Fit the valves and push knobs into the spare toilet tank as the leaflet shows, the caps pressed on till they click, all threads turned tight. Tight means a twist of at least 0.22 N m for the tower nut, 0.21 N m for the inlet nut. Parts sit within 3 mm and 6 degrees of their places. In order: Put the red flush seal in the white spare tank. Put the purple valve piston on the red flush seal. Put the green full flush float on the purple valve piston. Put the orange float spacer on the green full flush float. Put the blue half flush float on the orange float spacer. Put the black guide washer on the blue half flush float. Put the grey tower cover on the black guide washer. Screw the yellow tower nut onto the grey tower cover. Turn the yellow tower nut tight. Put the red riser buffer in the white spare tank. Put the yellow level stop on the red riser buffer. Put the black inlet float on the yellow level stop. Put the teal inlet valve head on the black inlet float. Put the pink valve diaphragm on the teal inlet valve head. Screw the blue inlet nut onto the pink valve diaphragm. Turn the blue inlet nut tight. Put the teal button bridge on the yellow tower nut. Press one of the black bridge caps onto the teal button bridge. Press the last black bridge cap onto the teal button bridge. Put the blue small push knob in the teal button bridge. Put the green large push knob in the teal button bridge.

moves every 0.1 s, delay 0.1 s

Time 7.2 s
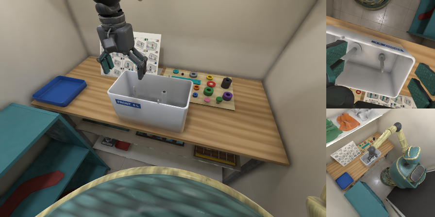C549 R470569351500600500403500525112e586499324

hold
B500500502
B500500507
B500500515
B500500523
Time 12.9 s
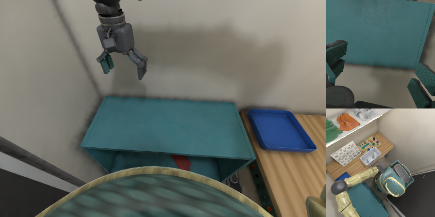C549 R470569351500600500403500525112e585499324

B500500464
B500500458
B500500452
B500500447
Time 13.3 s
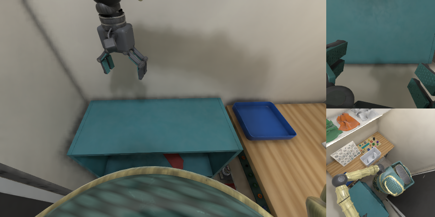C549 R470569351500600500403500525112e587499323

R500499499 B500500442
B500500437
B500500432
R501500500 B500500428
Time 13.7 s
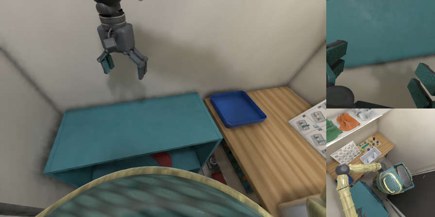C549 R470569351500600500403500525112e587499323

B500500425
B500500422
B500500420
B500500418
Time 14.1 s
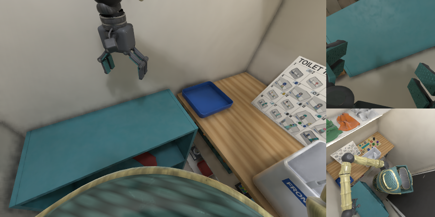C549 R470569351499600500403500525112e584499326

B500500416
B500500415
B500500415
B500500415
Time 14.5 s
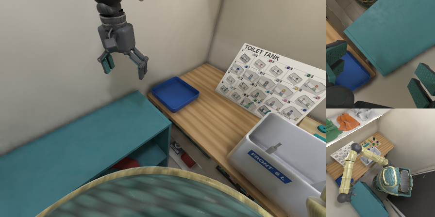C549 R470569351499600500403500525112e587499324

B500500415
B500500417
B500500419
B500500421
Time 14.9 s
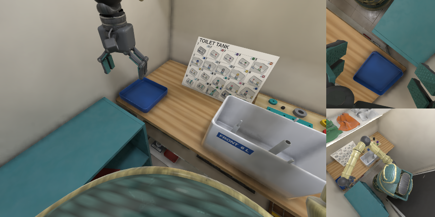C549 R470569351499600500403499525112e584499326

B500500424
B500500428
B500500432
B500500436
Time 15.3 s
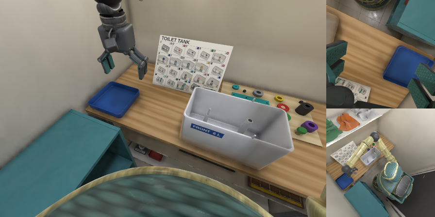C549 R470569351499600500403499525112e584499326

B500500441
B500500446
B500500451
R499500500 B500500457
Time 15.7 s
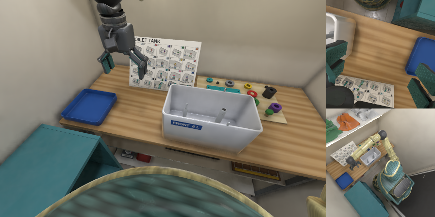C549 R470569351499600500403499525112e587499324

B500500463
B500500469
R499500499 B500500476
B500500483
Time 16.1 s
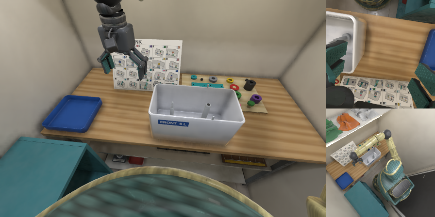C549 R470569351499600500403499525112e587499324

R498500500 B500500490
hold
R499500500
hold
